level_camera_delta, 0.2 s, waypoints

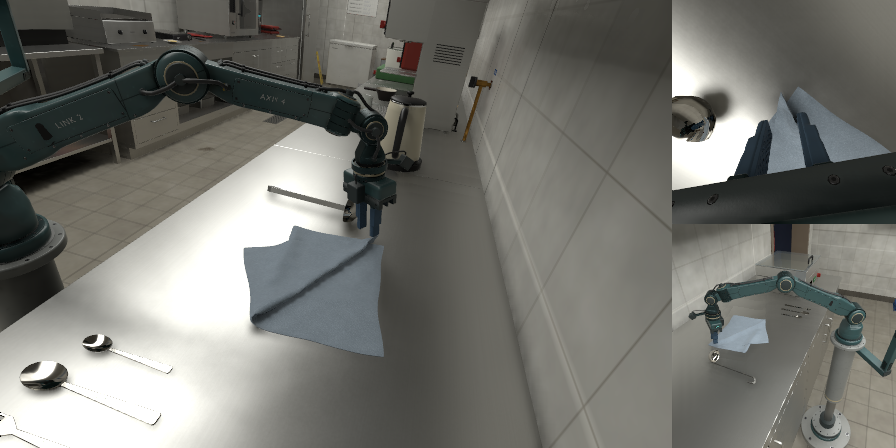R 116 386 649, 15 99 3, 61 -6 -79, 30. Camera 433, 6 51 86, 99 -12 0

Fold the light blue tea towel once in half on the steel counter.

R474463494499498502500
